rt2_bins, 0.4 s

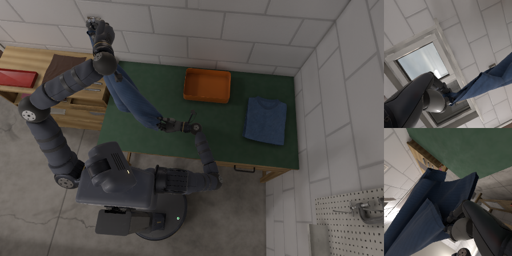R 439 -82 1159, 6 76 64, 5 64 -76, 0, tips 12 42 123, 22 47 125, 3 48 126, -13 47 122, -27 49 110. L 546 109 1681, 48 84 -26, -87 50 0, 0, tips 16 -43 124, 22 -54 127, 4 -47 125, -13 -47 121, -27 -49 110. Base. Camera -73 -303 2361, 36 2 -93, 7 -100 0

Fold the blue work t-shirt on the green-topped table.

0 128 126 129 127 125 128 254 128 128 128 128 128 128 128 128 128 128 128 128 128 128 128 127 129 128 128 128 128 255 128 128 128 128 128 128 128 128 128 128 128 128 128 128 128 128 128 128
